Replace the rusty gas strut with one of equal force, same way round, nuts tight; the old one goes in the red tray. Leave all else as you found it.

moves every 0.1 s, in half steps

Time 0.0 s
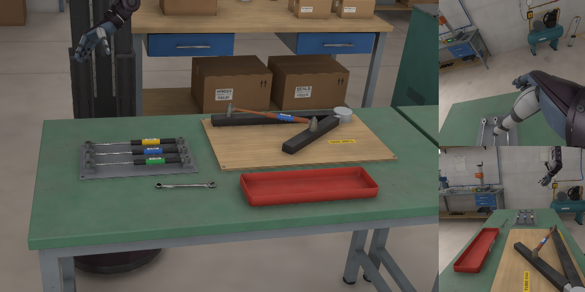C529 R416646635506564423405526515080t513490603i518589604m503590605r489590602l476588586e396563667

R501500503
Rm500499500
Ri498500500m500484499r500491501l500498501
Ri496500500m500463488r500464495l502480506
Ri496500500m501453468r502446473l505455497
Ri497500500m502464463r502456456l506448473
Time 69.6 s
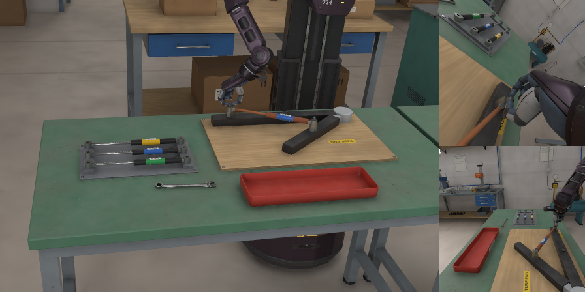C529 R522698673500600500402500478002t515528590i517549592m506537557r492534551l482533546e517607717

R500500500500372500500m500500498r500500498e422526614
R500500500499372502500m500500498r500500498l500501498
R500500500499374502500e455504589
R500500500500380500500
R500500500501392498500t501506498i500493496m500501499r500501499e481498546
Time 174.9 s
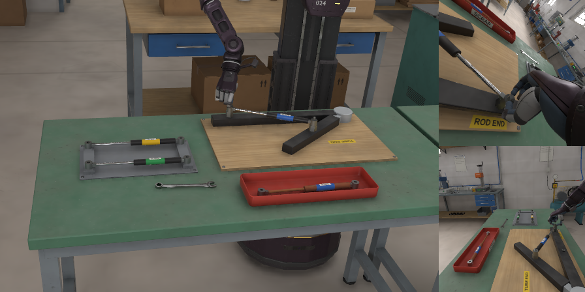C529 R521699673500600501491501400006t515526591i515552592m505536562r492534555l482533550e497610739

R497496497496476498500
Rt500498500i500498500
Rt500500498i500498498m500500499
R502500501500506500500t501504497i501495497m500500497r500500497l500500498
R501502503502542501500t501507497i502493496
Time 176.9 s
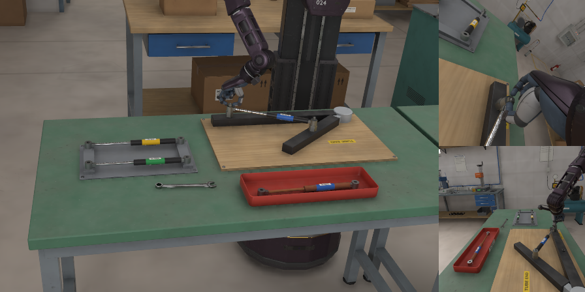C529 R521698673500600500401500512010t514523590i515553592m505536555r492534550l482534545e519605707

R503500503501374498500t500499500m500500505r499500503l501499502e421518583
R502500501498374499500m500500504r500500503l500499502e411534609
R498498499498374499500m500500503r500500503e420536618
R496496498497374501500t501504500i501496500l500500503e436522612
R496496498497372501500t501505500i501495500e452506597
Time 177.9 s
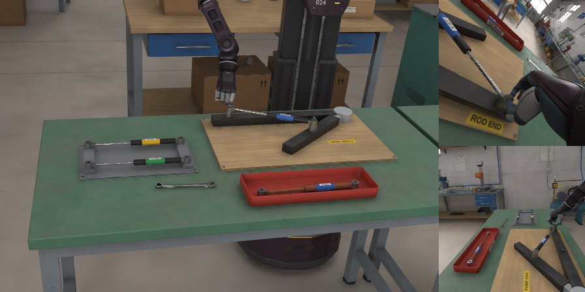C529 R521698672500600500501500400004t515527591i515550593m505536562r492534555l482533550e496611740

Rt500501498i501496497l500500499
R502500501500520500500t500505497i501493496m500500498r500500498l500500498
R501500503500564500500t501507497i502491495m500500497l501500498
R503498503500606500500r500500497l501500498e517516464
R505498504500626500500t501507497i502491495m500500497l501500498
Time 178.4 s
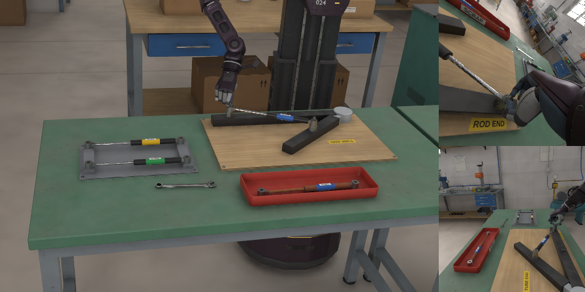C529 R521698673500600500464500407003t515527590i516548592m505536559r492534553l483533548e498613738

R505498502500630500500r500500498
R507500503500630500500i501491496m500500497r500500498l500500498e550522419
R509502504502630501500r500500498l500500498e568490395
R508500501502632501500e582458381
R505496498501630503500i502491495m500500498r500500498l500501498e585456396
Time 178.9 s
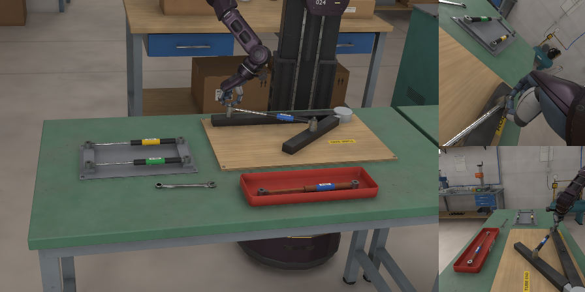C529 R522699674501600500400501491002t514527589i515548592m505536556r492533550l483533545e511613716

R503496499501630503500e578474421
R503496497501612503500t501504498i501495497e562490447
Rt500501499i499499499m500500501r500500501l500499501
R501496498500496500500t501499500i499502500l500499501
R498496499500434500500t501496501i499503499
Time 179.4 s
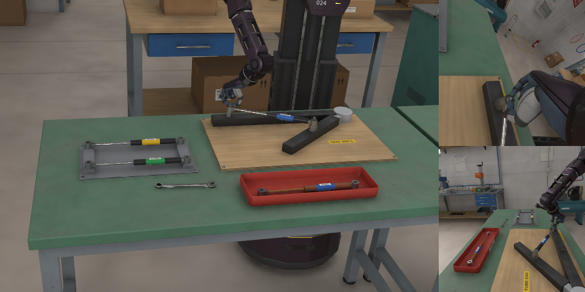C529 R522699673500600500416500554003t514527589i515549592m505536555r492533550l482533545e522609705

R497496501500394500500t501493500i499508499m500500502r500500501l500500501e471466520
R499498502500376500500t500493501m500500504r500500502l500500502e455474537
R503500503501374498500t500498501m500500505l500500503e429504569
R502502501501374498500t500501501m500500504r500500502l501499502e414532597
R498500499498376499500m500500503r500500502l500500501e415538615
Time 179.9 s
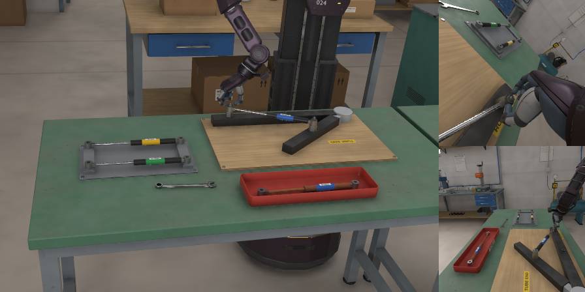C529 R522699673501600502409501458013t514521591i514557591m505536560r492533552l482532547e509608717

R496498498496374498500l500500502e427530618
R496496498498374499500t500505500i500495500r500501503l500501502e444512604
R498496499497374501500e461498581
R499496497497392501500
R499496497498436499500i500495500l500500501e489498530
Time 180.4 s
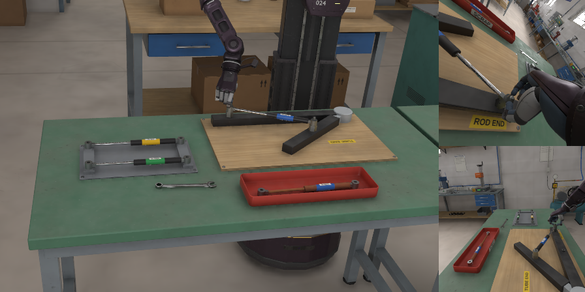C529 R521699673499600501491501400006t514526591i515553592m505536562r492534555l482533550e497610739

R499498497498476499500t500501500i500495500
R500500500
Rt500500499i500498499
R500498500500506500500t501504497i501495497m500500498r499500498l500500498
R501500503500542500500t501507496i501493495m500500497l501500498
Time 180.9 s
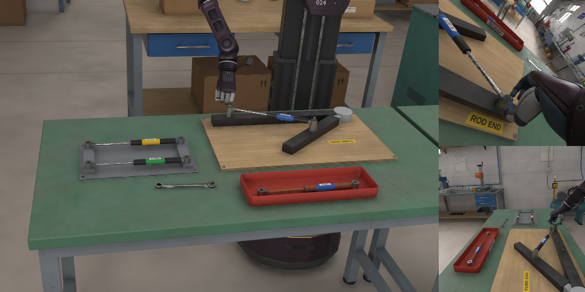C529 R521698672500600500500500400003t514527590i515549591m505536561r492534555l482533550e496610740

R501500503500588500500t501506497r500500497
R503500503500620500500t501507498i502492497m500500497l501500498
R504500502500628500500r500500498e534526434
R505500502500632500500m500500497r500500498l500500498
R508504501500632500500t501508497r500500498l500500498e558506406
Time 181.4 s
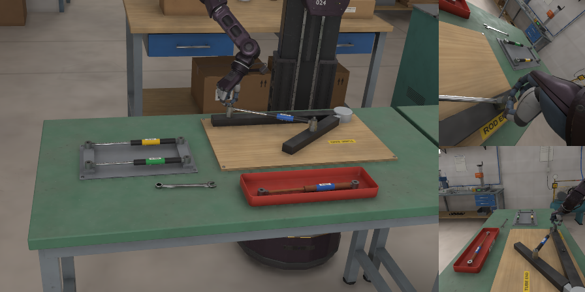C529 R521698673501600500420501440002t514527590i517548592m505536557r492534552l483533547e502616729

R508504501502630501500m500500497r500500498e575476387
R505502498501632503500e584454387
R503500497501632503500i500491495r500500498l500501498e586466403
R503498497501628503500t502506498i500492496m500501499l500500499e577478427
R502498496501588503500t501503499i500497498r500500499
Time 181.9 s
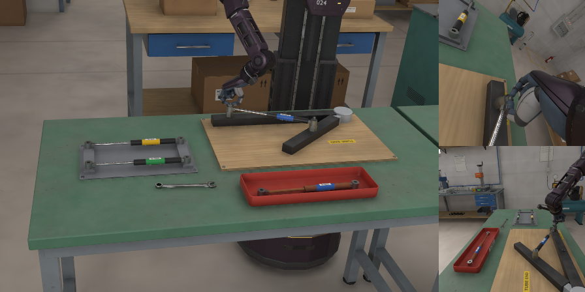C529 R522698674501600500410500544002t514528590i515549592m505536554r492534549l482533544e520609706

R502498496499532502500t500499500i501500500m500500501r500500501l500500501
R498500499500464500500t500497500i501503500l500500501
R498500499500412500500t500494502i501505500
R499498502500382500500t501493501i500508500m500500503r500500502l500500501
R501498503501372498500i499505500m500500505r500500503l500500503e441490552
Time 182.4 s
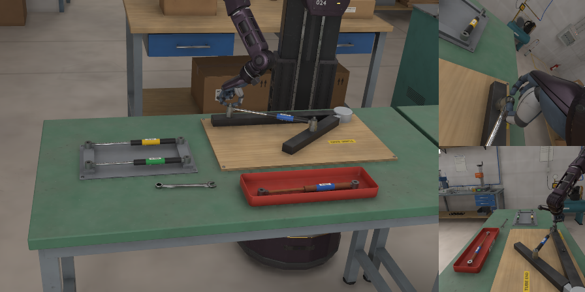C529 R521699673500600500401500513010t514522591i517554592m505536555r492534550l482533545e519606707

R501500503501372498500t501499500i498503500m500500505r500500503e421516583
R500500500498374499500m500500504r500500503l500500503e415534604
R498498499498374499500t500502500m500500503e420534618
R496496498498374499500t500504500i500496500r500500502l501500502e436522612
R496496498497374501500t500505500i500494500
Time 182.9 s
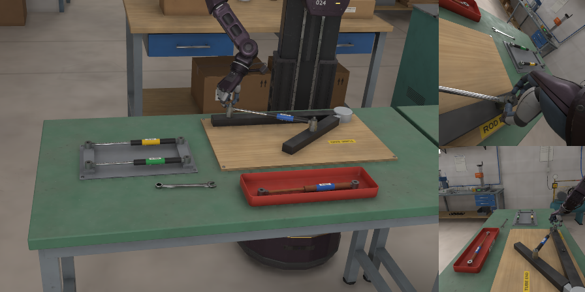C529 R521699673500600502444502417011t514522591i515556592m505536562r492534554l482533549e500611731

R499498497498378499500e469494567
R499498497498414499500i500494500
R497496497496458498500t500502500
Ri500499499
Rt500502500
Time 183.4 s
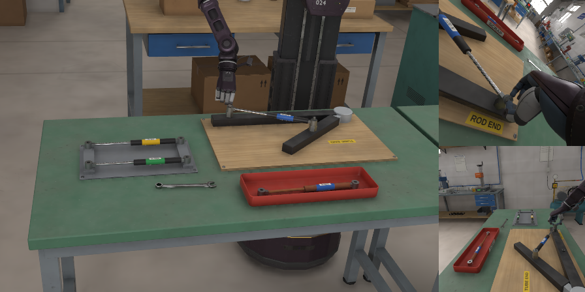C529 R521698672500600500502500400004t514526591i515550593m505536562r492534555l483533550e496610740

Rt500501499i501496498
R500500500500520500500t500504497i501492497m500500498r500500498l500500498
R501502503502566501500t501506496i502490496m500500497
R503502503502606501500r500500497
R505502504500626500500t501508497i502491496m500500497l500500498
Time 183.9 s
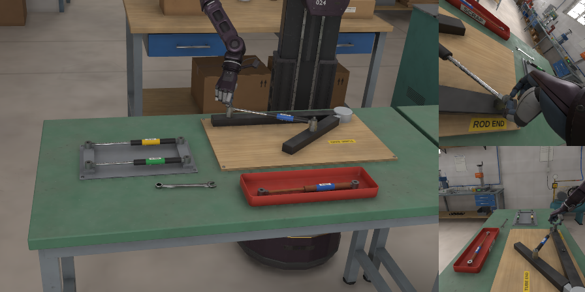C529 R521698672500600501464501407003t514527590i516548592m505536559r492534553l482533548e498612737

R505500504497630501500r500500498
R507502503500632500500m500500497r500500498l501500498e550522419
R510504502502632501500r500500498l501500498e568492395
R508502501502632501500e582462383
R505500498501632503500t502507497m500500498r499500498l500500498e585458396
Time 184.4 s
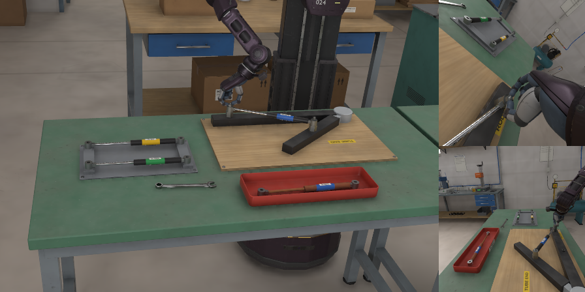C529 R521699674501600500400501491002t514527589i517548592m505536556r492534550l483533545e511613716

R503498497501630503500e578472419
R503498497501610503500t501504499i500494497r500500499e562490445
Rt500501500i500499500m500500501r501500501l500500501
R502500496500498500500t500498500i500502500
R499500497500434500500t500496501i500504500r500500501e488476508
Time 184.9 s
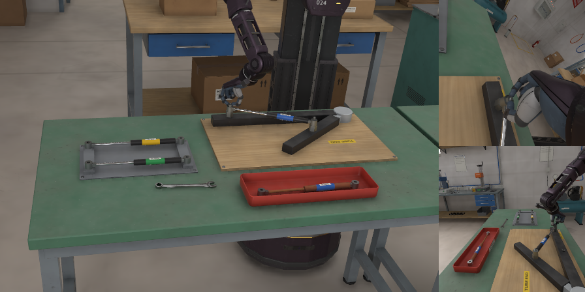C529 R522698673500600500416500555003t513527590i517549593m505536555r493533550l482533545e522609705

R498500499500394500500t501493500i500509499m500500502r500500501l500500501
R499498502501376498500t501493500i499508499m500500504r499500502l500500502e451478539
R502500505501374498500t501498500i498505499m500500505l500500503e427504570
R501500503499374497500t500501501i498501500m500500504e411526600
R500498500498374499500m500500503r500500502e416536613
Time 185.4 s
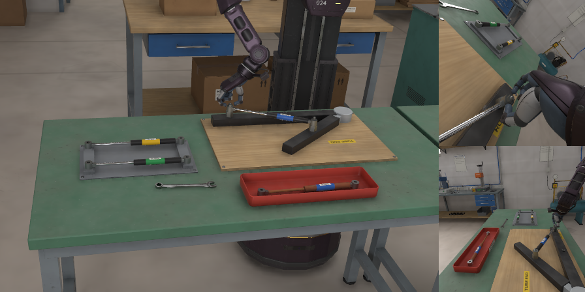C529 R522699673501600501409501459013t514521590i515558591m505536560r492533552l482533548e509608717

R496496498497374501500l500500501e427530618
R497496497497374501500t500505500i500495500r500500503l500500502e443512606
R497498497498374499500
R497498497498392499500t501504500i501495500e476498557
R498496499498436499500i501495500
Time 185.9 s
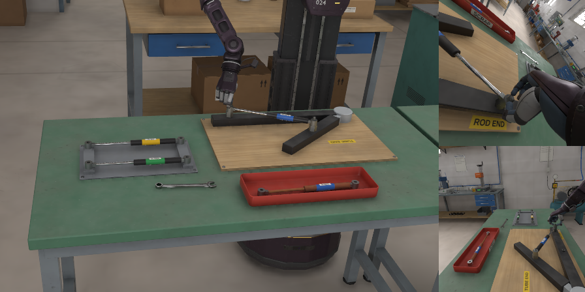C529 R521699673500600501490501400006t514526591i515553592m505536562r492533555l482533550e497611739

R498496499498476499500t500501500i500495500
R501498498i500499500
Rt500499499i500498498
R500500500500504500500t500503498i501495497m500500498r500501498l500500498
R501500503500542500500t501506496i502492495m500500497r500500497l501500498
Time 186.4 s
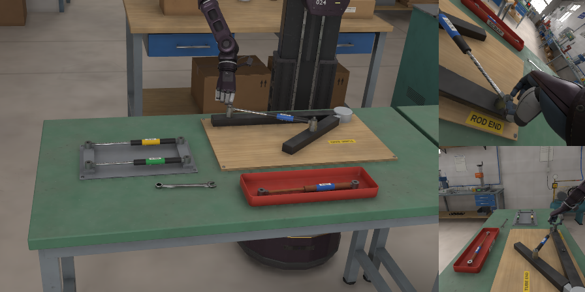C529 R521698672500600500501500400004t514526590i515549591m505536562r492534555l482533550e496611740

R501500503500588500500
R503500503500620500500t501507497i501492496m500500497r500500498l501500498e524524452
R505500504499630502500m500500497r500500498
R505500502499632502500i501492497r500500498l500500498
R507502503500632500500m500500497r500500498l500500498e557508407
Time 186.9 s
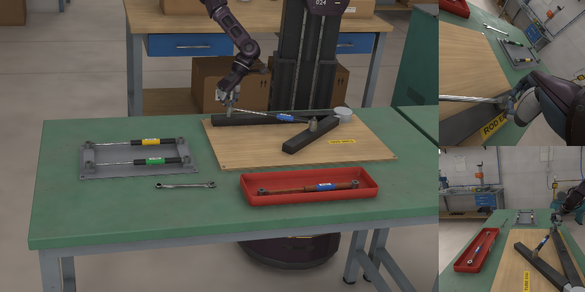C529 R521698673501600500420500440003t514527590i515548591m506536557r492534551l482533547e502616729

R508502501502630501500r500500498e573470388
R504500500501630503500e585456385
R503498497501632503500t501507498m500501498r500501498l500501498e585462405
R503498497501630503500t501506498i501493496r500500499l500500499e577480427
R503498497499586502500t501503499i501497498m500500499
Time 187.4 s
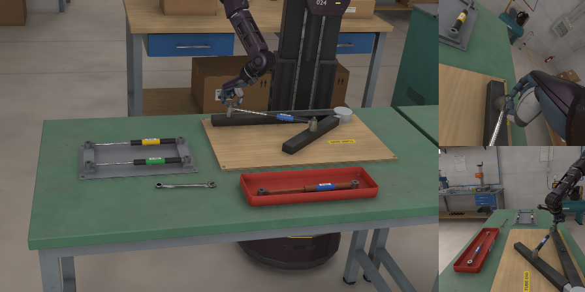C529 R522699674500600500410500544003t514527589i515549592m506537554r492534549l482534544e520609706

R502498496500532500500t500499500i500501500m500499501r500499501l500500501
R499500497500464500500t501497500i500503500r500500501l500500501e498488499
R498500499500412500500t500495500i499505500
R499498502500380500500t500493502i499507500m500500503r500500503l500499502
R500498504501374498500t500496501m500500505r500500503l501499502e438490555
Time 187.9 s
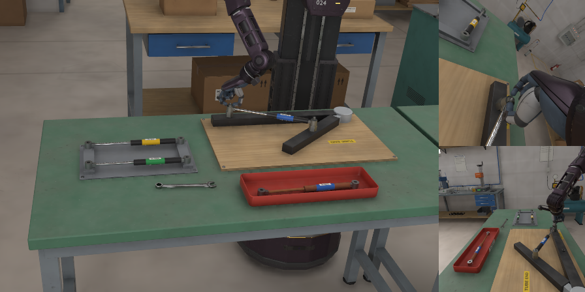C529 R521699673500600500401500512010t514522590i515554592m506536555r492533550l482533546e519605707

R501500503501372498500t501500501m500500505l501499502e421520583
R499500502498374499500m500501505r500500502e411536609
R498498499498374499500l500500501e420534618
R498498499497374501500r500500502l500500501e433520614
R497496497497374501500l500500501
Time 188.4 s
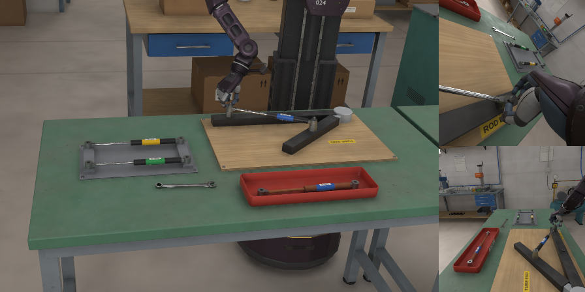C529 R521699673500600501443501418012t514522591i514557592m506537562r492533554l482532548e500611731

R499498497498376499500l500500501e469496569
R497496497498412499500r499501501l500500501
R496496498496460498500l500500501
hold
R501500498500500500500
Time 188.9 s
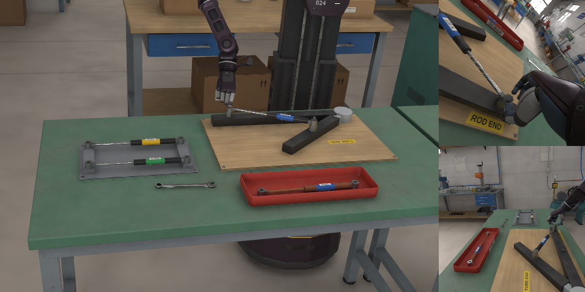C529 R521698672500600500501500400012t515522591i514557592m506537562r491534555l482532549e496610740

hold
hold
R502500501t500501499i500498499
R504502502t500506498i501494497m500500499r500500499l500501499
Rt500504500i501495500m500500501r500500501l500500501
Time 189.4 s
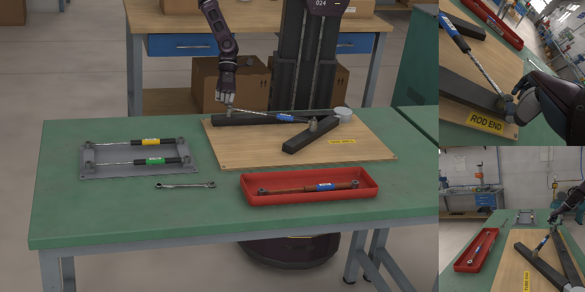C529 R521699672500600500501500400007t515525589i515553590m506537561r491534555l482533549e496610739

Rt500503501i500496501r500500501l500500501
Rt500501501i500497501r500500501
Rt500496500i500496500
Ri501495500
Rt500499500i500499500
Rt501509497i501494496m500500498r500500498l501500499
